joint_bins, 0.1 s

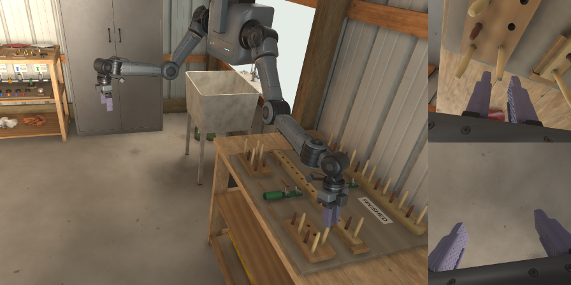R joints 33 -2 14 70 -38 -105 26, 595 -266 170, 0 0 -100, 0 100 0, 94. L joints 16 38 69 52 27 -77 -14, 187 883 149, 2 26 -97, -100 6 0, 26. Torso joints 607. Base. Camera 984 1277 870, -50 -70 -50, -84 54 9

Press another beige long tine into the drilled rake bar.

128 128 128 128 128 128 128 255 130 129 131 118 124 137 130 70 128 128 128 128
